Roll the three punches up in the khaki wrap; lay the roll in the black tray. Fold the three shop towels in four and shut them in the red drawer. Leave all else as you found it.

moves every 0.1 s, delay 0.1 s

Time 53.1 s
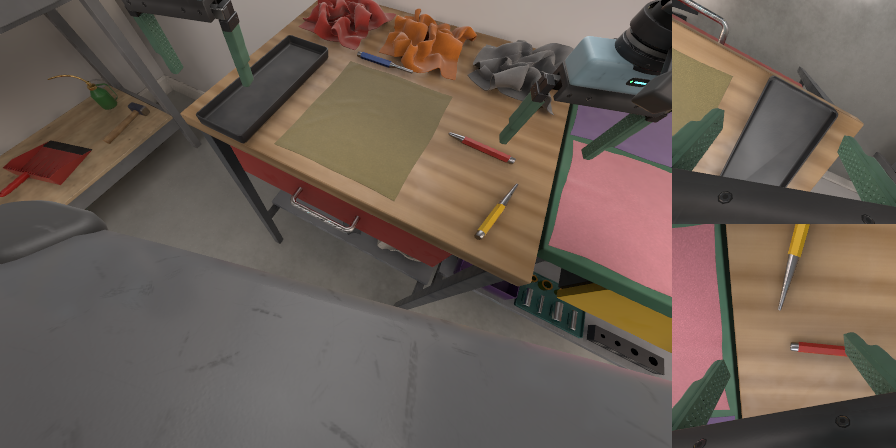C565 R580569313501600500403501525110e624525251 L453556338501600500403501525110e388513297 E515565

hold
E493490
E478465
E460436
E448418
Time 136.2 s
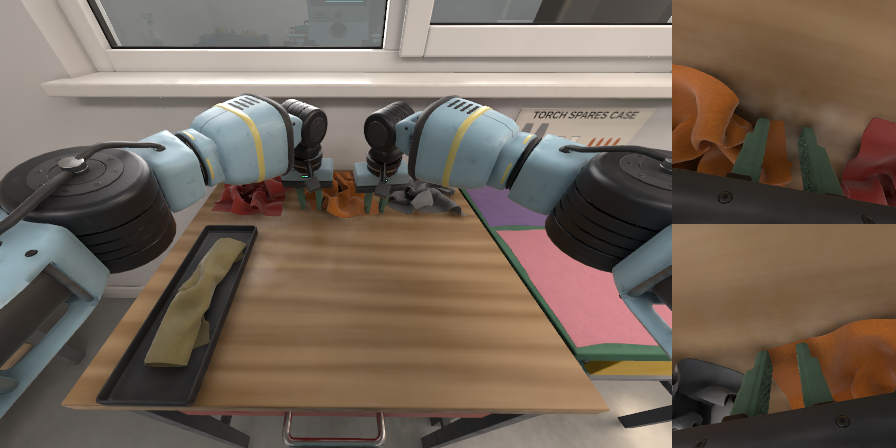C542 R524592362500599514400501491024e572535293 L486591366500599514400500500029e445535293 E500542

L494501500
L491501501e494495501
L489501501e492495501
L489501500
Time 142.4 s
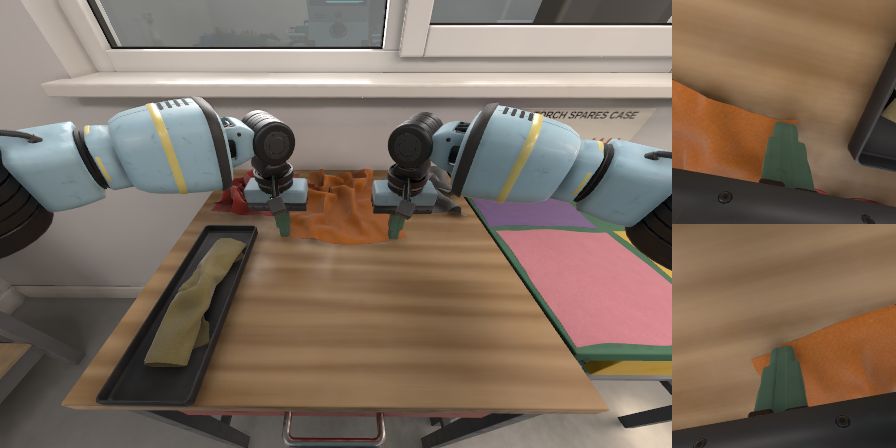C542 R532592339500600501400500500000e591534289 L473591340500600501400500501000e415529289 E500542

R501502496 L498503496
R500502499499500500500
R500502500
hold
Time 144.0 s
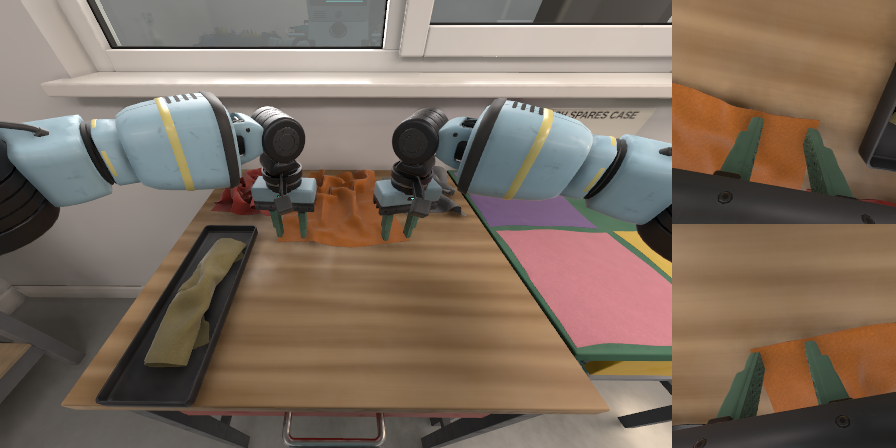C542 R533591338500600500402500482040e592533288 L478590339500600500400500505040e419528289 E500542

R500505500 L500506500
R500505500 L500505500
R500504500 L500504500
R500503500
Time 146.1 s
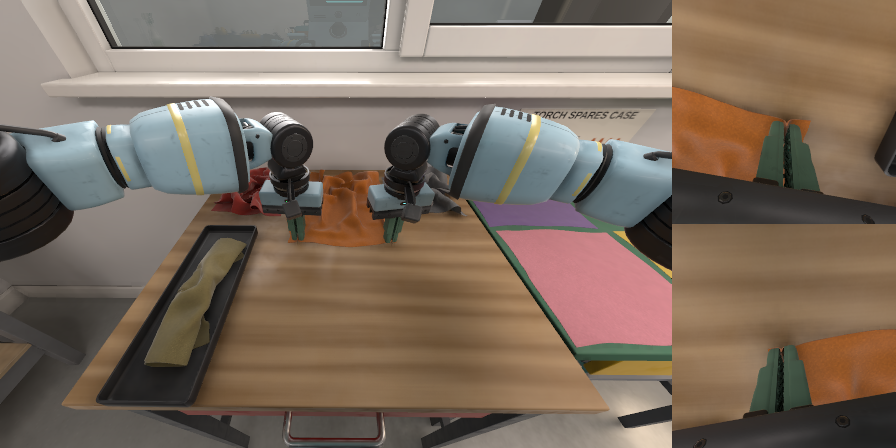C542 R530592337500600501402500482003e590534289 L481591339500600500400500506002e421529290 E500542

R497503499 L503502500500500500500
hold
hold
hold
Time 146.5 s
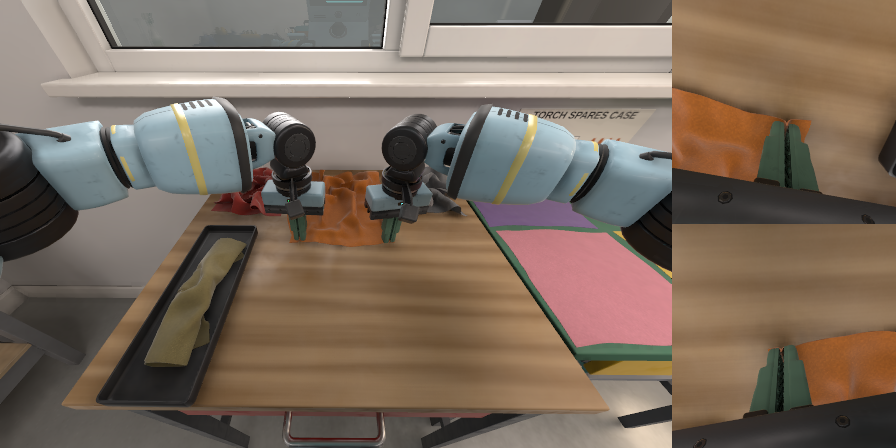C542 R529592337500600501402500482003e590534289 L482591339500600500400500506002e422529291 E500542

R499496500498503500500 L500496499499499500500
R499489499498507500500 L500489498498498500500
R499482499498510500500 L499483498498497500500
R500479498497510500500e498496500 L499479497498497500500e502487498
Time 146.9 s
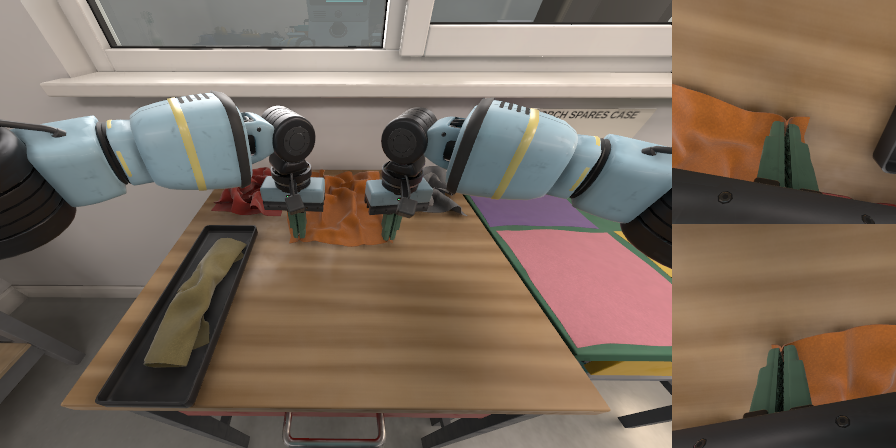C542 R529588336500600498400500491003e589532289 L482587338500600498400500503002e422527290 E500542

R499477498497509500500e496486499 L499477497497497500500
R499476497497507499500 L499476496497498500500
R499474497498503499500 L499475495498499500500
R499476495498501500500 L498476495498500500500
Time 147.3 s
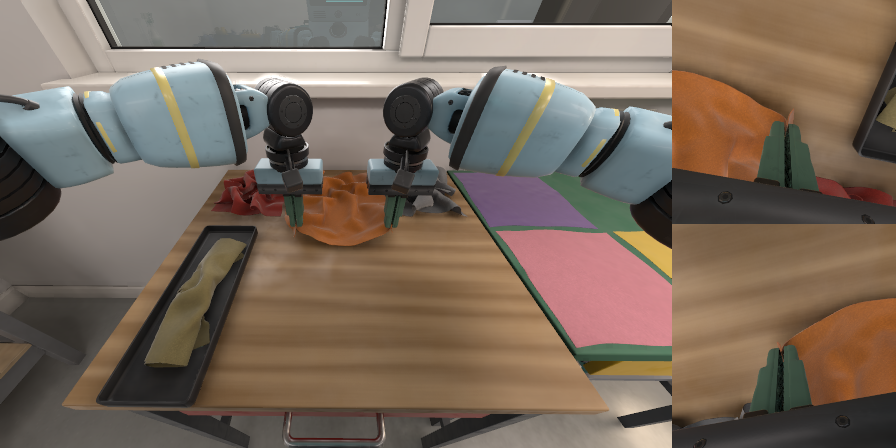C542 R528578335500600494400500501003e587527289 L482577336500600495400500500002e422522289 E500542

R498473495498500500500 L498473495497500500500
R498472493497500500500 L498472493497500500500
R498471492497500500500 L498471492497500500500
R498470491497500500500e496483496 L497470491
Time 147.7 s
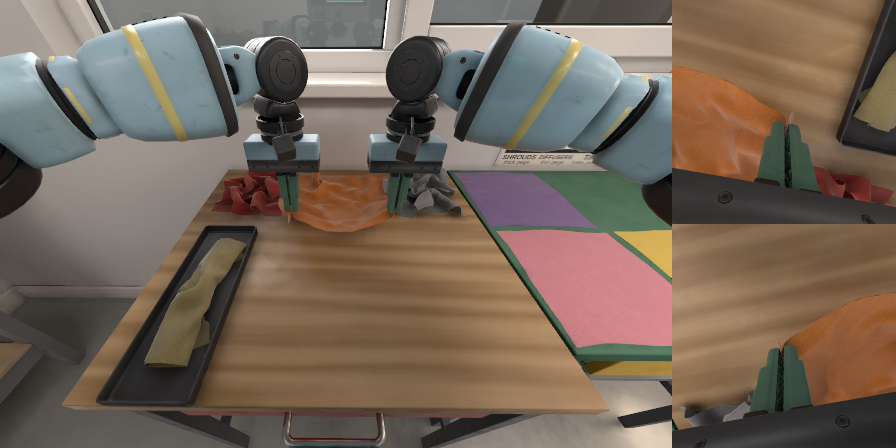C542 R528566333500600490400500501003e586522288 L480565333500600491400500501002e422517288 E500542

R497469490 L497469490498500500500
R497469489498500500500 L497470490497500501500e502484494
R497470489498500500500 L498470490e503483494
R498472489498500500500 L498471490498500500500e501485494
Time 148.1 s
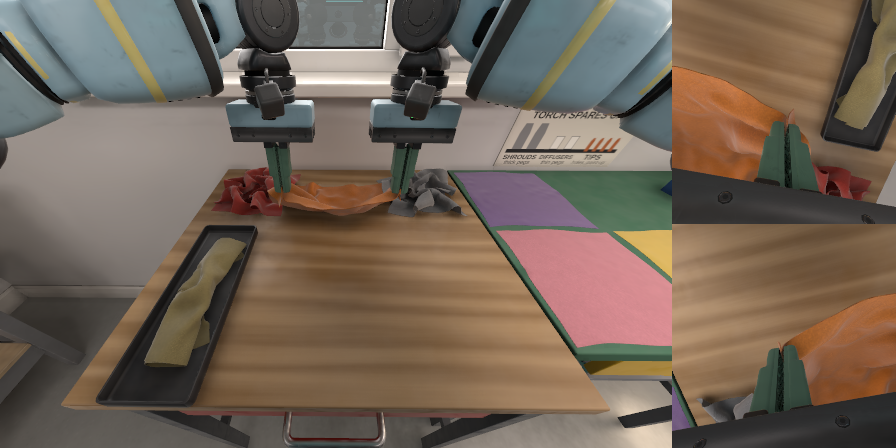C542 R526550327500599487400500501003e584514286 L479549328499599487400500501002e423510285 E500542

R498473489 L497472489
R497473489499500500500 L497473489
R497474488 L497474488
R498475486 L497474487
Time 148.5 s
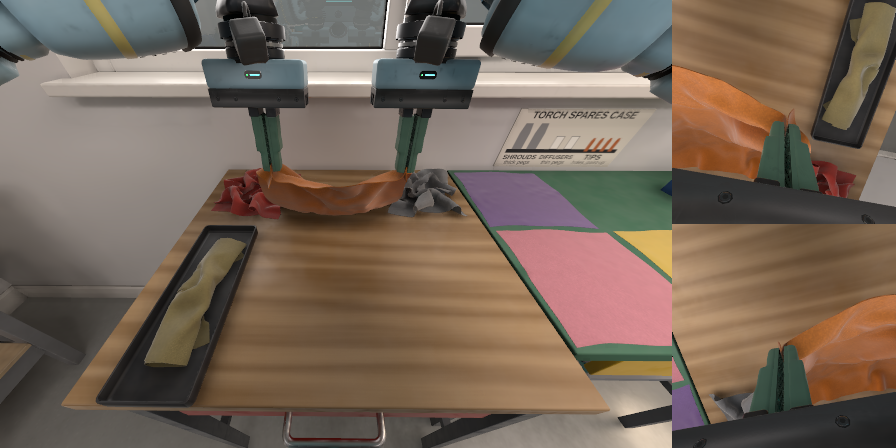C542 R525540323500599486400500501003e582509284 L478539324500599486400500501002e422505282 E500542

R497474485 L497474485
R497474484 L498474484
R497474483 L498474483e497485490
R497475482e499484491 L497475483
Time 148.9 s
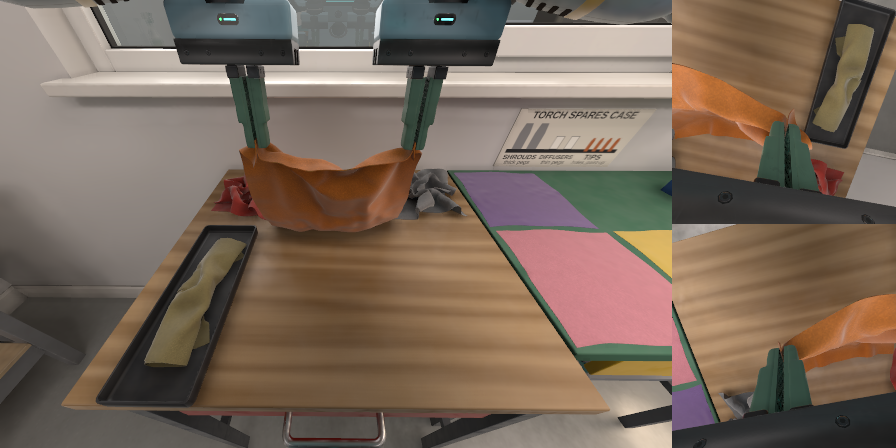C542 R524529316500599486400500501003e582503282 L477527317500599486400500501002e420499279 E500542

R497476482e499481489 L497476483
R497478483e499481488 L497478483
R498480485e499482489 L498480485
R498482486e499484489 L499482487
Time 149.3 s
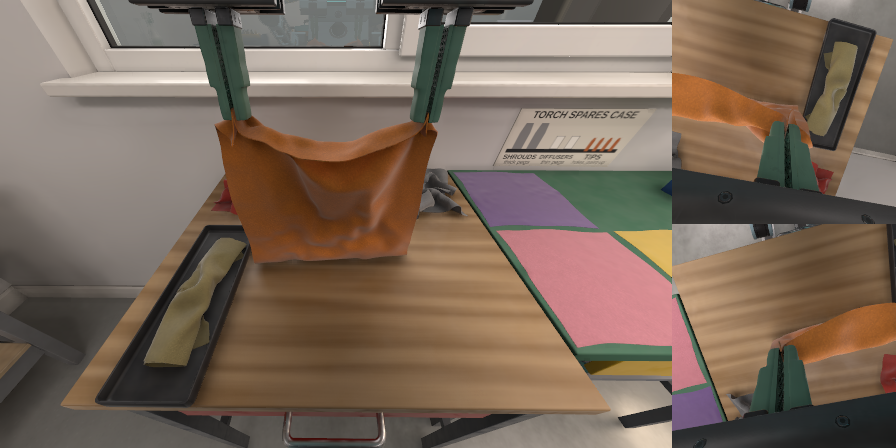C542 R523519309500599486400500501003e581495277 L476518310500599487400500501002e419494275 E500542

R498486489e499487491 L499485489e500490492
R498490492e499490493 L499489492e499490491
R499494496 L499494496e499493494
R500498499
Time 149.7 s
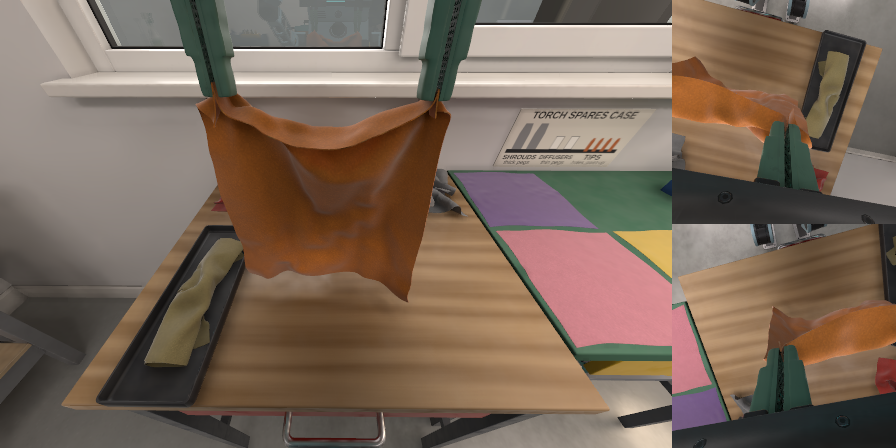C542 R522514305500599486400500501003e581491274 L475513306500599486400500501002e418490272 E500542

hold
L500500500
hold
hold
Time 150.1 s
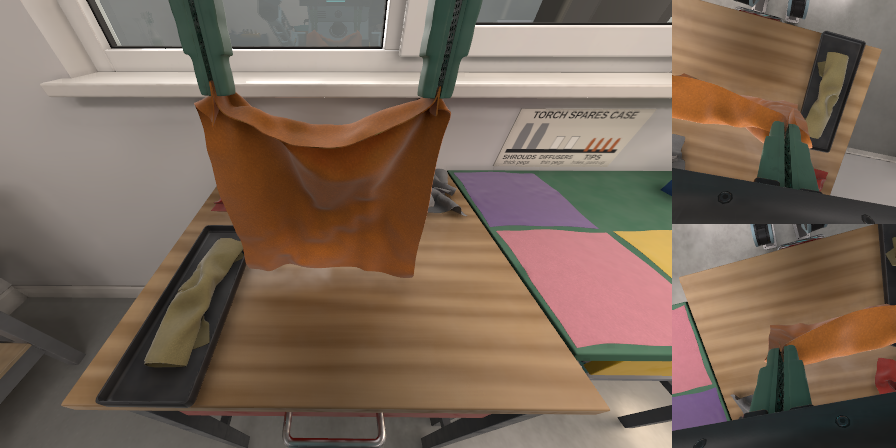C542 R522514305500599486400500501003e581491274 L475513306500599486400500501002e418490272 E500542

hold
hold
hold
hold
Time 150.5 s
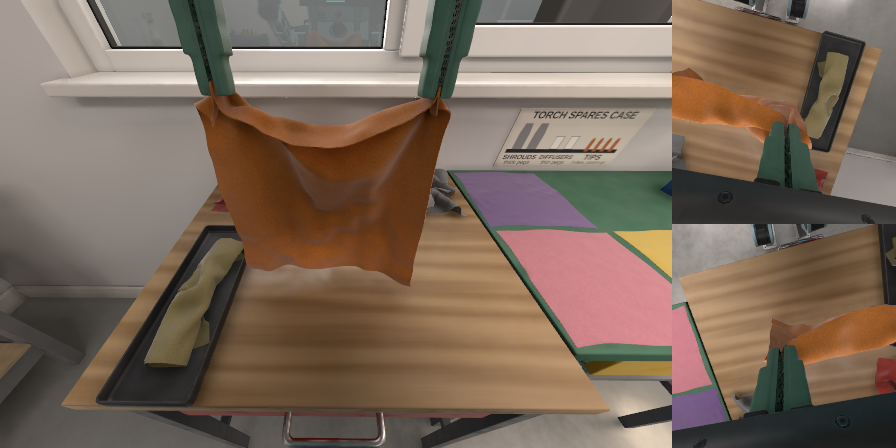C542 R522514305500599486400500501003e581491274 L475513306500599486400500501002e418490272 E500542

hold
hold
hold
hold
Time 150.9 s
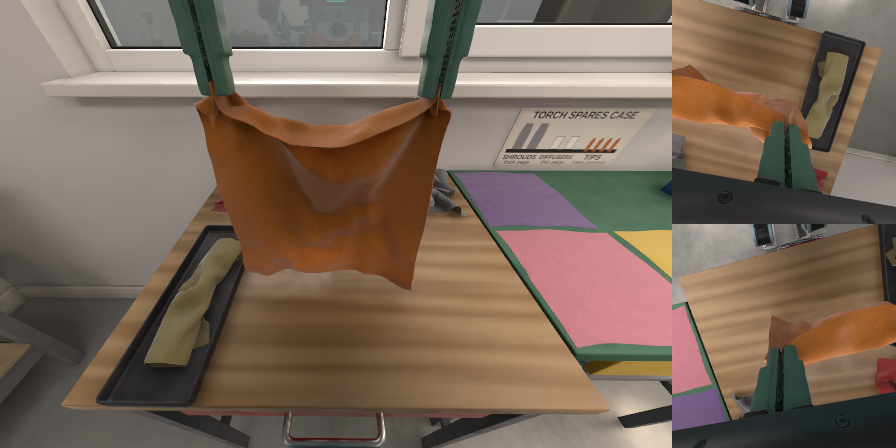C542 R522514305500599486400500501003e581491274 L475513306500599486400500501002e418490272 E500542

hold
hold
hold
hold
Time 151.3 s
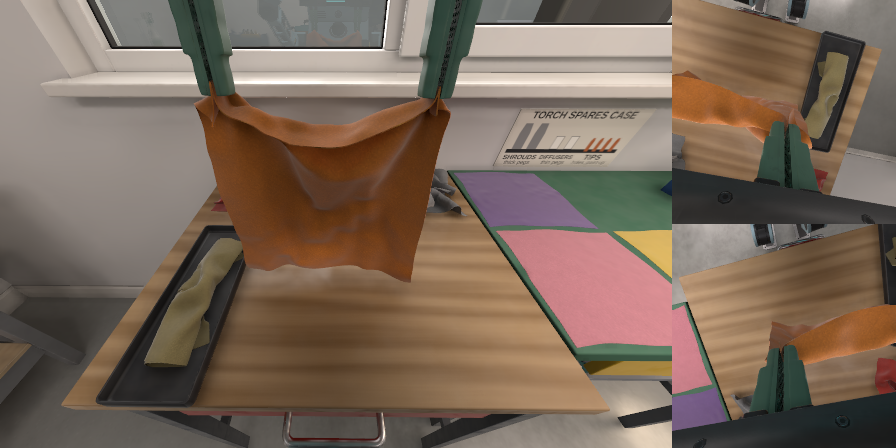C542 R522514305500599486400500501003e581491274 L475513306500599486400500501002e418490272 E500542

hold
hold
hold
hold
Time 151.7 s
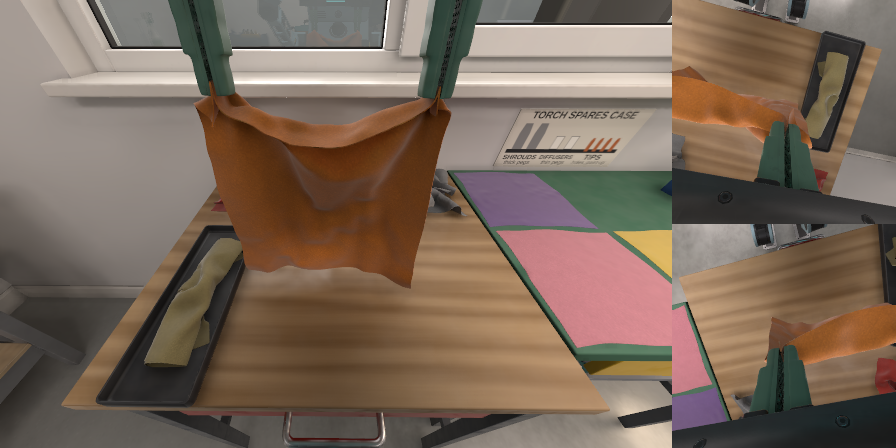C542 R522514305500599486400500501003e581491274 L475513306500599486400500501002e418490272 E500542

hold
hold
hold
hold
R501500495 L499500496
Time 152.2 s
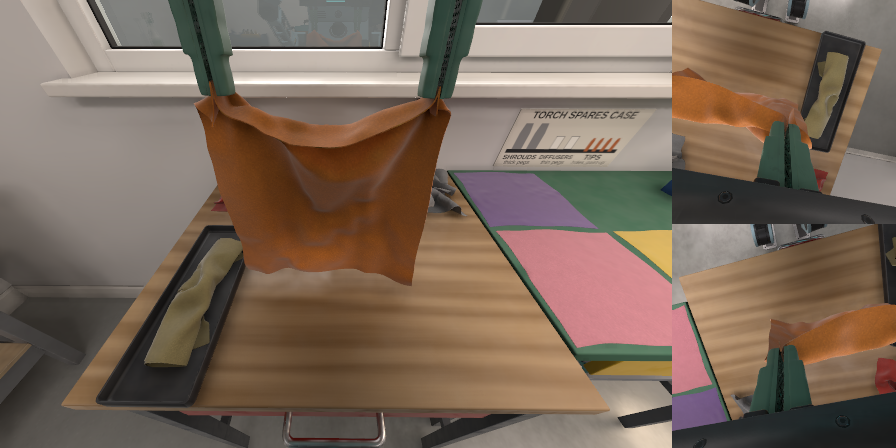C542 R522514305500599486400500501003e581491274 L475513306500599486400500501002e418490272 E500542

R501501490 L499501491
R502501486 L498501486
R502501485 L498501484
R502502485 L498502485
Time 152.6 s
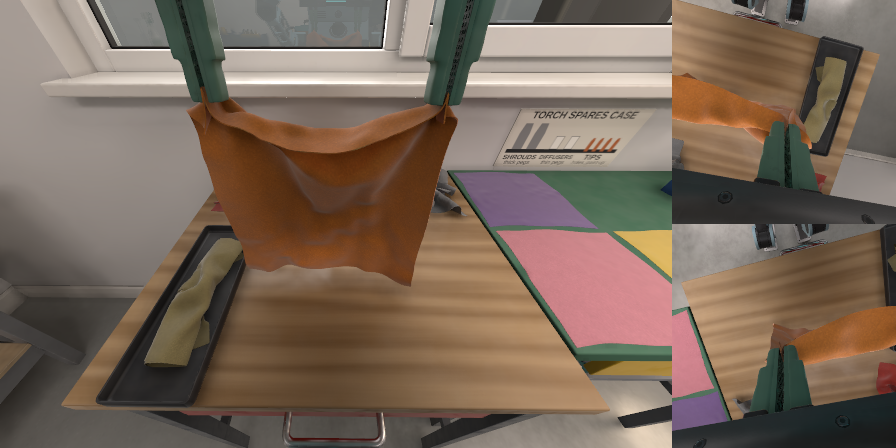C542 R523515299500599486400500501003e585491273 L474514300500599487400500501002e414490270 E500542

R502502486 L498502486
R501502489 L498502489
R501503493 L499503493
R501505499 L499505499e497507505
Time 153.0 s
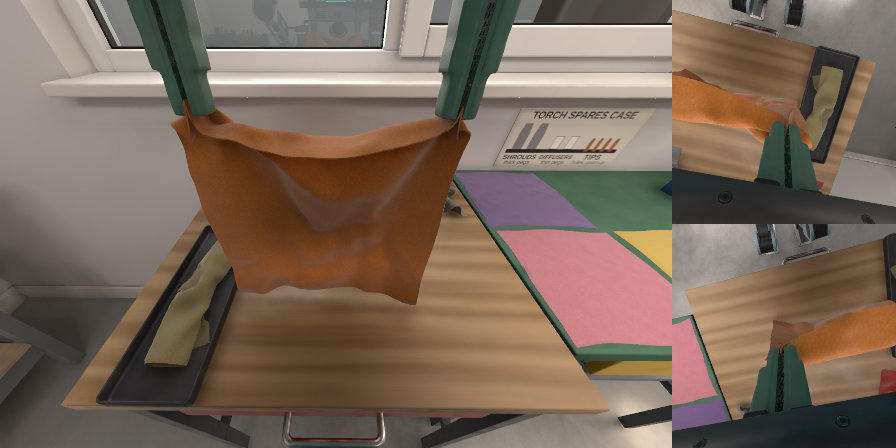C542 R524516295500599486400500501003e588491272 L474515296500599487400500501002e411490269 E500542

R501506505 L499507505e499510508
R500509510 L500509510e501509507
R500511513 L500510513
R500511515e498504504 L500510515
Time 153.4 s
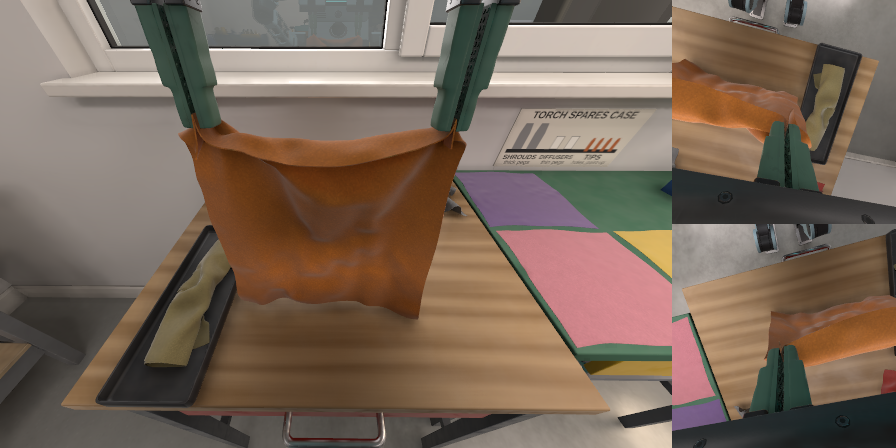C542 R524519299500599486400500501003e588493273 L473518299500599486400500501002e411494272 E500542

R500510516 L500511516
R500509517 L500511517
R500509518 L500509518
R501509520 L500509519
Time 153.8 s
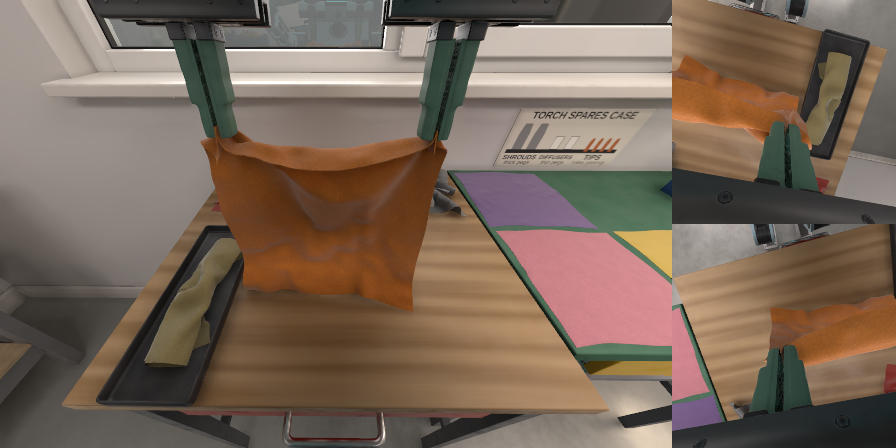C542 R524524307500599486400500501003e586495276 L474523308500599486400500501002e413497275 E500542

R501509520 L500509520e508502504
R500509521 L500509521e509501503
R500510520 L500509520e509503505
R501511520 L500511520
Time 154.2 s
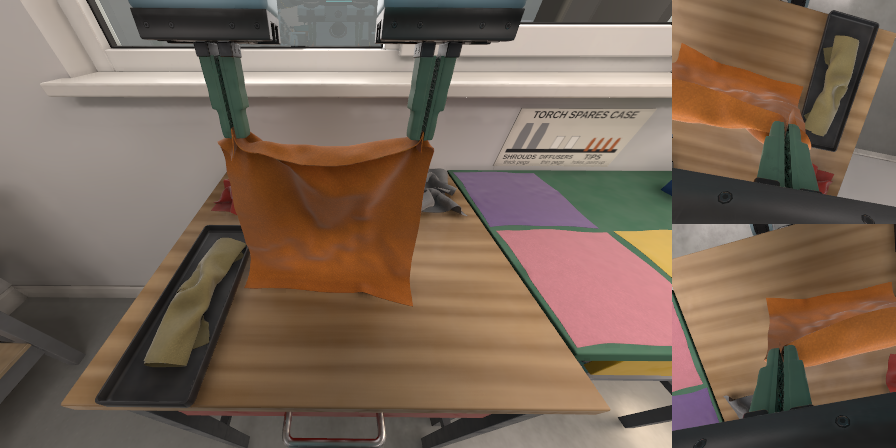C542 R524527315500599486400500501003e582498279 L474526316500599486400500501002e417498277 E500542

R501512519501500500500 L500512519
R500513519 L500514519501500500500
R500514519502500500500 L500515519502500500500
R500515519 L500515518
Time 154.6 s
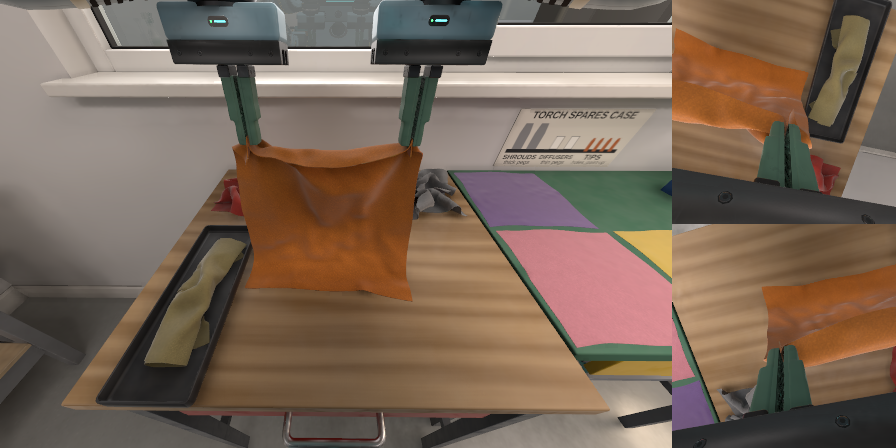C542 R524533323500599487400500501003e579502282 L474532324500599487400500501002e420502281 E500542

R500516518502500500500e494505504 L500515517502500500500
R500515517502500500500 L500515517
R500515517502500500500 L500516516502500500500
R500516517502500500500 L500516516
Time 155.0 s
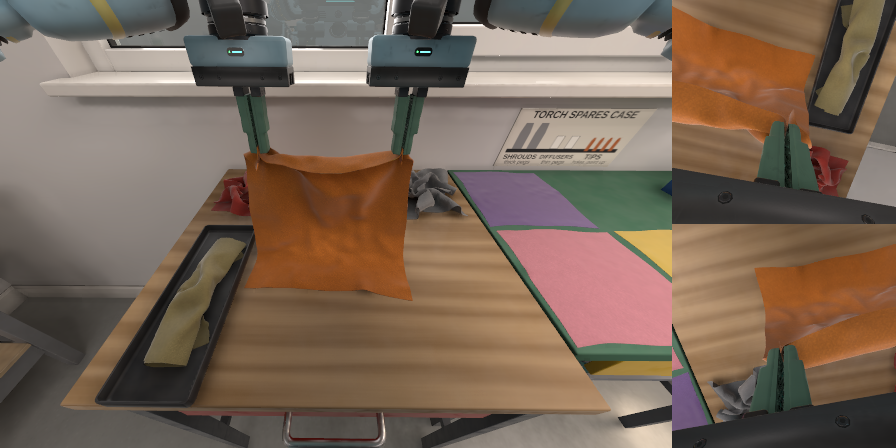C542 R524540331500599489400500501003e576505284 L474539332500599489400500501002e423506283 E500542

R500517516 L500517517501500500500e507506504
R501518516502500500500 L500518517501500500500
R501519516 L501518516502500500500
R500518515502500500500 L500519514502500500500
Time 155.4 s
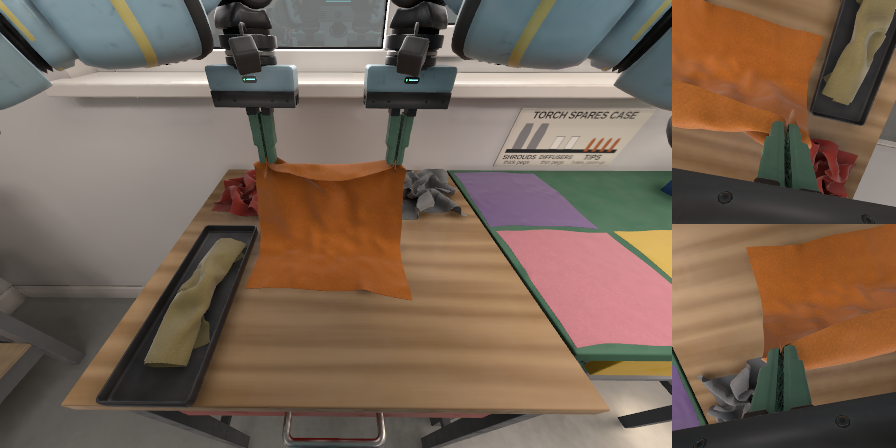C542 R524548338500600491400500501003e574509286 L474547339500600491400500501002e426510285 E500542

R499516514 L500517513
R500513511 L500513511501500500500
R501510508501500500500 L500510508
R501505505 L500505504501500500500
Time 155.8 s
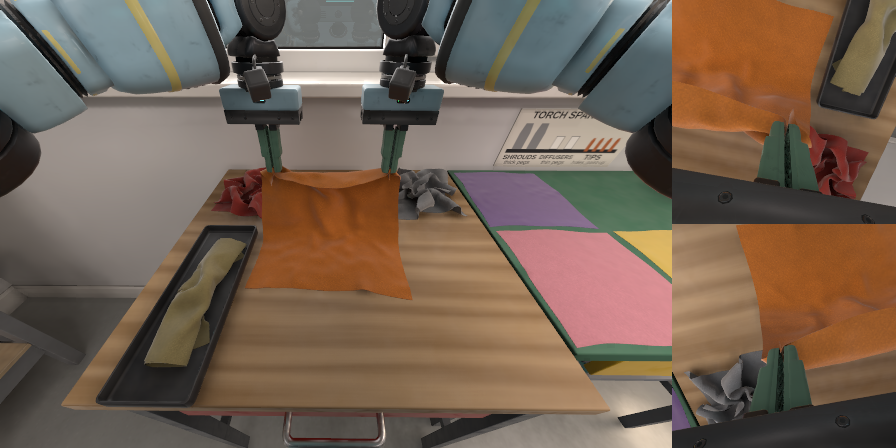C542 R524554343500600493400500501003e572513288 L474553344500600493400500501002e428513287 E500542

hold
hold
hold
hold
R499503496 L500503497
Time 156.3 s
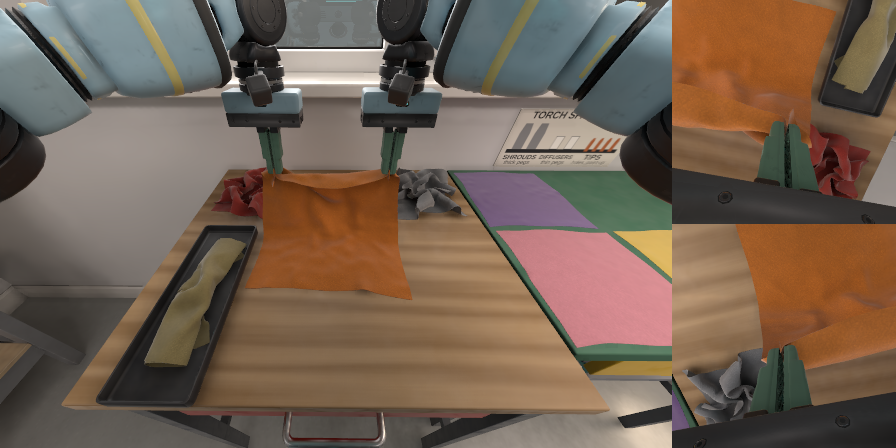C542 R524554343500600493400500501003e572513288 L474553344500600493400500501002e428513287 E500542

R499505491 L499505493
R499507488 L499507490
R500508487 L499508488
R500509486e513500498 L499509487
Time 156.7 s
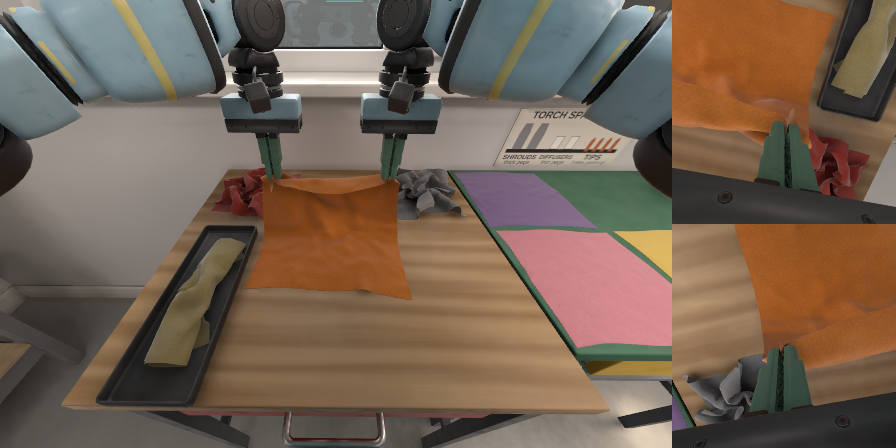C542 R524557339500600493400500501003e577514288 L473556340500600493400500501002e423514287 E500542

R499510485e512497497 L500509486
R499510484e512498497 L500510486
R499509484e512502498 L499510486e487499496
R499510484e512503498 L499510485
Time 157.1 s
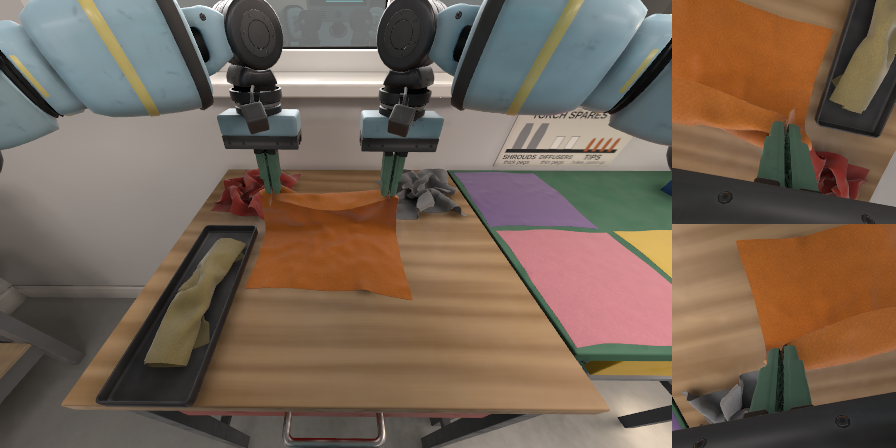C542 R524561332500600493400500501003e583513286 L473560334500600493400500501002e417514285 E500542

R499511483 L499510485
R499511482 L499511484
R499512481 L499512483
R499512481 L499512482
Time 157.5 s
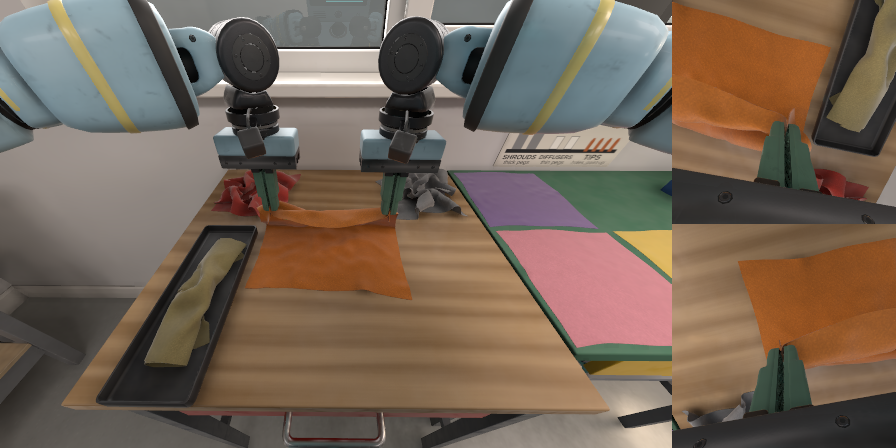C542 R523566325500600494400500501003e588515285 L473565328500600493400500501002e411515284 E500542

R499513481 L499512483
R499513482499500500500 L499512484
R499512483 L499513484
R499512484 L499513485
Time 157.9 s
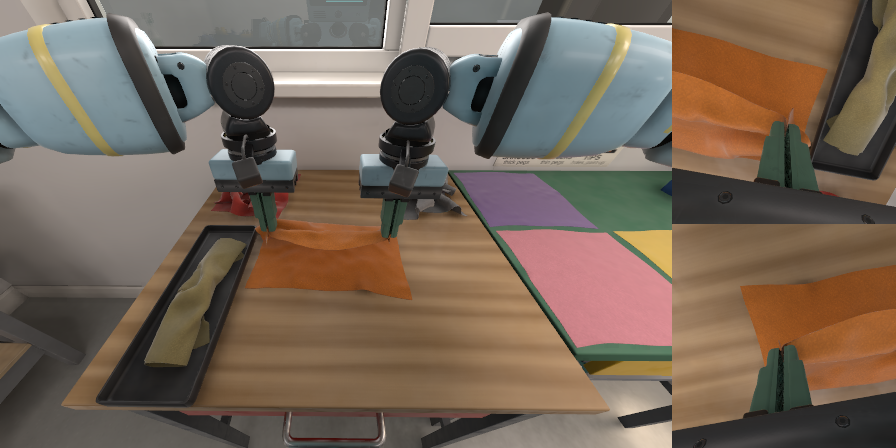C542 R523571317500600493400500500003e591517285 L472570320500600493400500501002e406517283 E500542

R499514484e506501498 L499513485
R499514484 L499514485
R499514485 L499514486501500500500e493501497
R499514486501500500500 L499514487
